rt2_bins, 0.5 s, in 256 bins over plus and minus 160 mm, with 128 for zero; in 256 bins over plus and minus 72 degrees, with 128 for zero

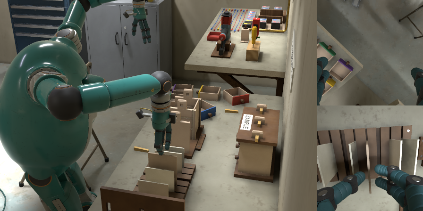R 391 -374 159, 1 4 -100, 35 93 4, 14, tips 0 -16 146, 12 15 146, -12 15 146. L 352 465 284, 1 0 -100, -41 91 0, 126, tips 0 75 145, 12 -74 147, -12 -74 147. Base. Camera 312 -1540 885, 5 90 -44, 100 -7 -2

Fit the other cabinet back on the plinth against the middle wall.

0 128 128 107 128 128 128 245 128 132 128 128 125 128 128 125 128 128 128 128 128 128 128 0 128 128 128 128 128 128 128 128 128 128 128 128
